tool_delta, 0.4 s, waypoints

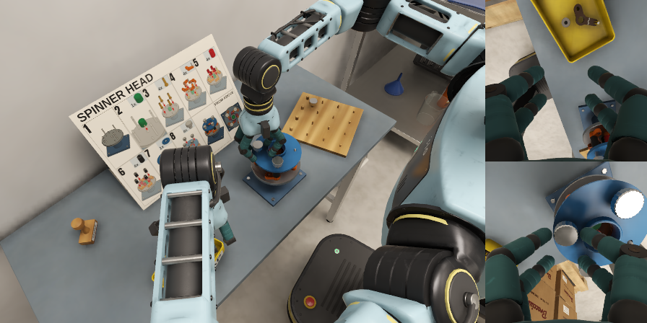R 14 576 428, 2 100 -8, 96 0 28, 29, tips 18 -23 131, 19 23 131, -19 22 131, -19 -22 131. L -90 564 223, 0 100 0, -50 0 86, 46, tips 19 31 131, 19 -31 131, -19 -32 131, -19 31 131. Base. Camera 739, -4 82 56, 100 5 0

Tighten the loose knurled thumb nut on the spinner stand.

R500501499500499501491t500505500i500496500m500496500r500505500 L500500500500500500499t500500500i500500500m500500500r500500500 B500500500
